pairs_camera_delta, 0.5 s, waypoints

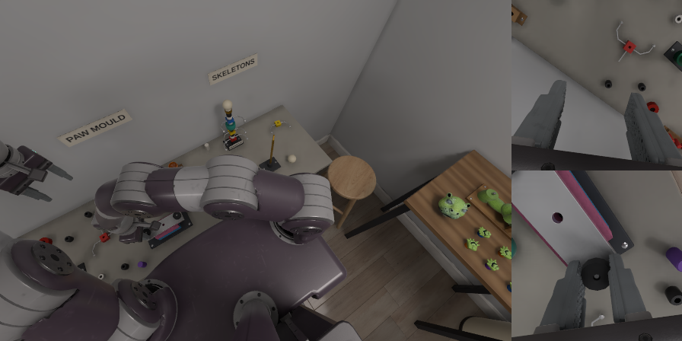R -388 219 793, 0 44 90, 13 89 -43, 26. L -529 41 592, 0 43 90, -49 79 -38, 58. Base. Camera 888, 0 -44 -90

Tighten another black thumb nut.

R: position x=+0 y=+0 z=-1 rotation rx=-0.2 ry=+27.4 rz=+56.0 grip=-25 | L: position x=+0 y=+0 z=-1 rotation rx=+0.2 ry=-0.3 rz=+0.2 | base forward=+0 left=+0 turn_left=+0.0
